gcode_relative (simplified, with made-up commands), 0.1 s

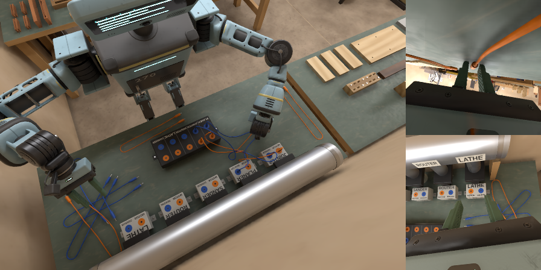R 528 -355 290, 61 10 -78, 16 -99 0, 46. L 406 430 15, -52 60 -60, -75 -66 -1, 20. Base. Camera 725 -95 935, -34 19 -92, 45 89 2

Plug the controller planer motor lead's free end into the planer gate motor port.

T2 G91 G1 X0.0 Y0.0 Z0.0 A0.0 B0.0 C0.0 S0.0
